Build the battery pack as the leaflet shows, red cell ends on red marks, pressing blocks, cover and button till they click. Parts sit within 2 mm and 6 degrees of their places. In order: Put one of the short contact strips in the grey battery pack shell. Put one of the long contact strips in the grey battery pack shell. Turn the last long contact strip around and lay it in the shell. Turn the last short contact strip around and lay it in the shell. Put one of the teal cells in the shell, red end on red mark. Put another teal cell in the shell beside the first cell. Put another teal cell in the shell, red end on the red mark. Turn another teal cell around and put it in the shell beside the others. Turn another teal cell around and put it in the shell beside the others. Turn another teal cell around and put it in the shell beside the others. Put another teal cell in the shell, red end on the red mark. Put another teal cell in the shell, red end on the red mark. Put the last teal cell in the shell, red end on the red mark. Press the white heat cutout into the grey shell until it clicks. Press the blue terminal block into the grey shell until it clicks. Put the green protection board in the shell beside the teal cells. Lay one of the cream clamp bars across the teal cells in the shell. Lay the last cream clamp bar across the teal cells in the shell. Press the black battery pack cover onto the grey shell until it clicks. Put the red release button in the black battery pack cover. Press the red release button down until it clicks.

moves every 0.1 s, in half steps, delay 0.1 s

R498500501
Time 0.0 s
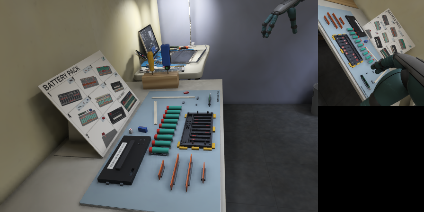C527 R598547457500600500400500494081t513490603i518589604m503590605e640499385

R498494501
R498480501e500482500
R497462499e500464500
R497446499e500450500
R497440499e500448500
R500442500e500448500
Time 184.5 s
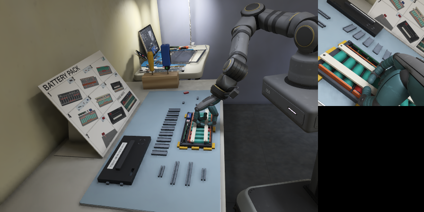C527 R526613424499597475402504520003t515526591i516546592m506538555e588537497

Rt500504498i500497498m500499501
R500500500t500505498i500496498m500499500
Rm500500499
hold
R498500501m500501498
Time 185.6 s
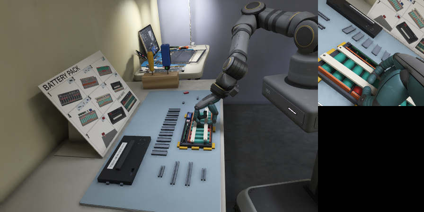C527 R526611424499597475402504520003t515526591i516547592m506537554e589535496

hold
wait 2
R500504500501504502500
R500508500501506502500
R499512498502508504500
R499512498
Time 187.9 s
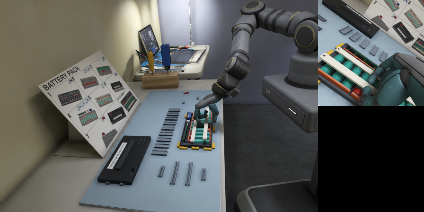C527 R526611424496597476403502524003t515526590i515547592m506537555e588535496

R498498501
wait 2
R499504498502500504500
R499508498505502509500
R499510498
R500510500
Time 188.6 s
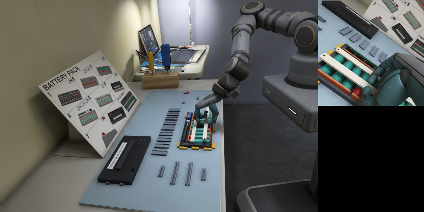C527 R526612424493597478403499525003t515526590i515547592m506537555e587536496

hold
R500504500
hold
hold
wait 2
R500502500
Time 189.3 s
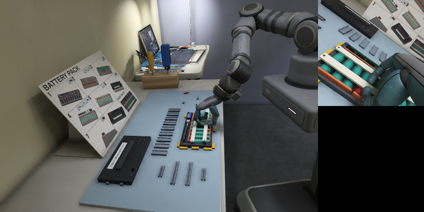C527 R526613424492597478403498525003t515526590i515547592m506537555e586537496

R500506500
R500508500
R498508501
hold
hold
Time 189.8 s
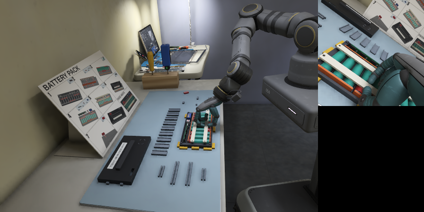C527 R526614424492597478403498525003t515526590i515547592m506537555e586537495

hold
Rt501502499
Rt500501500i500499500
Rt500499500i500501500
Ri500502500
Rt500498500i500503500
Rt500495500i499508499m500500502
Rt500497500m500500504
Rt500499500m500500505
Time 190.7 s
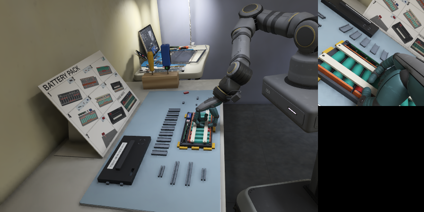C527 R526614424492597478403498525009t515523590i515552592m506537556e586537495

Rt500502500m500500505
hold
Rt500501500
hold
hold
R500486500
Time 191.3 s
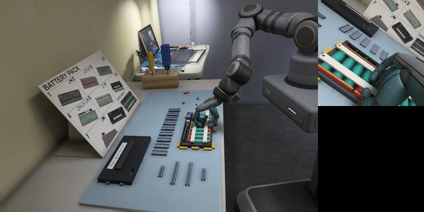C527 R526614424492597478403498525009t515524590i514555591m506537562e586537495

R500472500e512488505
R500462500
R500466500
R500476500
hold
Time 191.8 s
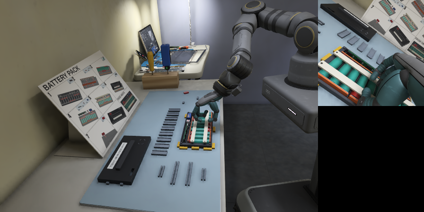C527 R526608424492597478403498525009t515524590i514555591m506537562e588534496

hold
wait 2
Rt500498503i500503505m499500504
Rt500489511i500514512m499501518
Rt500477514i501526513m498519536
Rt500472510i502526508m498546538
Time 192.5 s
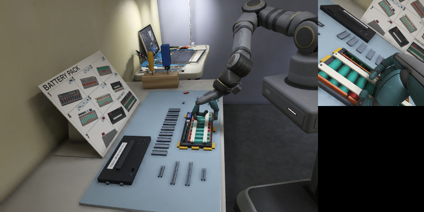C527 R526607424492597478403498525027t515514601i514569603m505538580e588534496

Rt499476503i504520501m499546525
Rt498487499m500536508
Rt498493498m500518500
Rt499497499
hold
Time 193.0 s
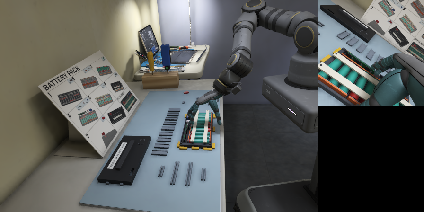C527 R526607424492597478403498525081t513490603i518589604m503589605e588534496

hold
R479498491t500508501i500497501m500497500
R457496482504498498500t500514501i500492501m500491500
R422494469506498499500t500516501i500489501m500488500e434504460
R401494462510498497500t500513500i500488500m500488500e419508445
R386494456510500497500t500513500i500489500m500488500e413512433
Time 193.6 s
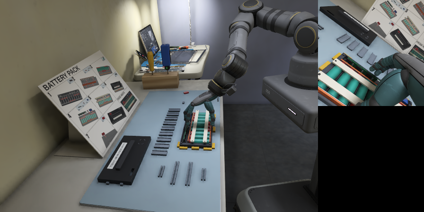C527 R518607421493598480403498524064t513503604i518579606m503580605e579534490

R383494453510500497500t500514500i500489500m500488500e418510426
R382492452510500497500t500508500i500489500m500488500e423510419
R382492452510498497500t500505500i500489500m500488500e430514415
R383490453510498497500t500503500i500495500m500495500e436516409
R381492454511500499500i500495500m500495500e441522402
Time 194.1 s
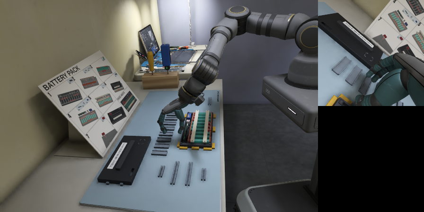C527 R492606411497599488403500523033t513517604i518563606m503562605e562537472

R381492454511500499500t500499500i500498500m500499500e445528391
R381492454511500499500t500503499i500495499m500497499e453532382
R386494456511498499500t500501500i500499500m500499500
R397496459511498499500t500503500i500498500
R423504470509498500500t500506499i500496499m500498500
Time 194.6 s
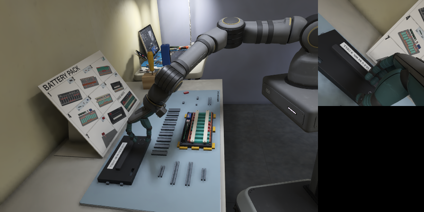C527 R467605401500600496403501523027t513519604i518558605m503559605e552544446

R453510484506500499500t500500501i500501500m500499500
R479510495t500499500i500502500m501500500
R493504499503500501500m500501500
hold
hold
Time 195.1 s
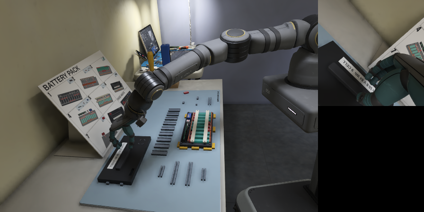C527 R459606398501600500403501522026t513520604i518559605m504559605e552547434

hold
hold
hold
R500498504
hold
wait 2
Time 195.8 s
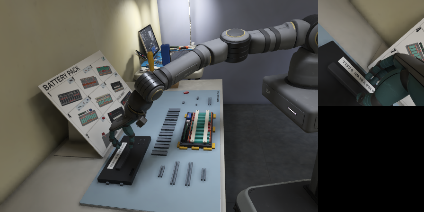C527 R459606398501600500403501522027t513520604i518559605m503559605e552547435

R500518500
R500536500
R502542499
R500530500t500502500i500498500m500498500
R501516502t500504500i500495500m500495500
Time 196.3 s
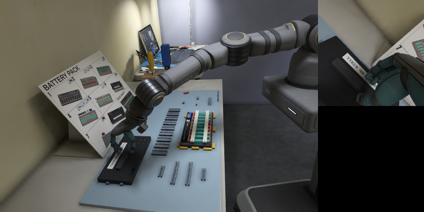C527 R459612398501600500402501522026t513520604i518559605m503559605e552550433

Rt500504500
Rt500504500i500495500m500495500
Rt500503500i500495500m500495500
R500500500t500503500i500495500m500495500
Rt500503500i500494500m500501500
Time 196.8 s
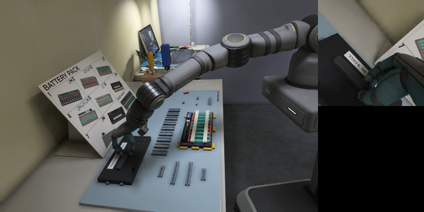C527 R459613398500600500403500522015t513525604i518552606m503552606e552551433

Rt500503500i500500499m500502500
Ri500497499m500498499
Rt500506498i500494498m500495499
Rt501506498
Rt501507498i499493498m500496499
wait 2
R501486502
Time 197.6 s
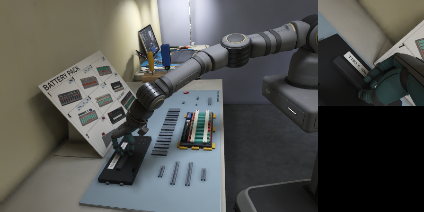C527 R459613398500600500402500522012t513526604i517551605m503551605e552551433

R504470503500502500500
R510454506500516500500
R523450513500532500500
R538458521500554500500
R551472527500570500500
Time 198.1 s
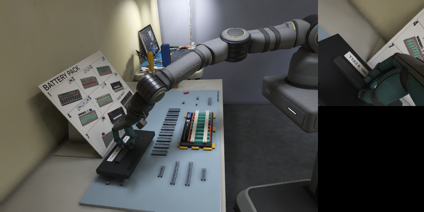C527 R462605399500600500407500537012t513526604i517551605m503551605e552545436

R557486531500582500500
R560492532502586499500
R562494533502588499500e499506478
R562494533502588499500
R564496532501588497500
